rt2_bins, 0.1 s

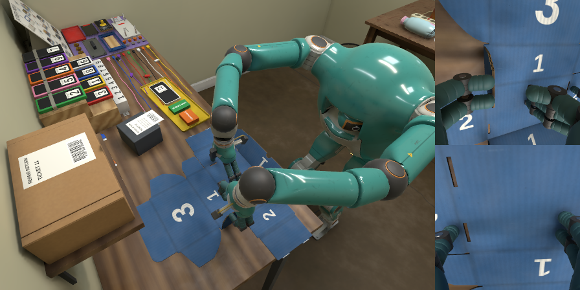R 617 -63 18, 0 0 -100, 0 100 0, 119, tips 0 -69 146, 12 68 146, -12 67 146. L 690 81 69, 1 -36 -93, -1 -93 36, 32, tips 0 29 129, 12 -21 128, -12 -21 128. Base. Camera 905 374 739, -35 -57 -75, -84 54 -2

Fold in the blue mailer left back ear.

0 128 128 128 128 128 128 44 128 128 128 128 128 128 128 128 128 128 117 122 128 128 128 182 128 128 128 128 127 129 128 127 128 128 128 128
